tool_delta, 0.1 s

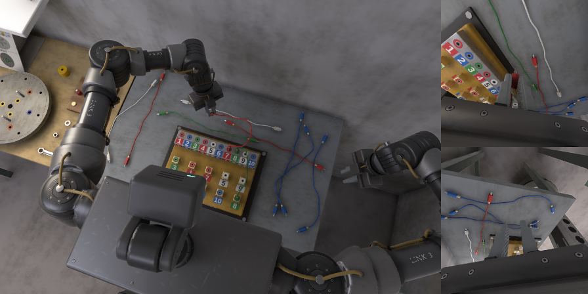R 370 1041 224, -31 95 -3, 11 0 -99, 21. L -80 1091 483, 12 97 -20, 87 -1 49, 12. Base. Camera 1238, -4 95 30, 100 4 0

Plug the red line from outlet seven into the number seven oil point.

R500500500 L464465514496487486488 B500500500
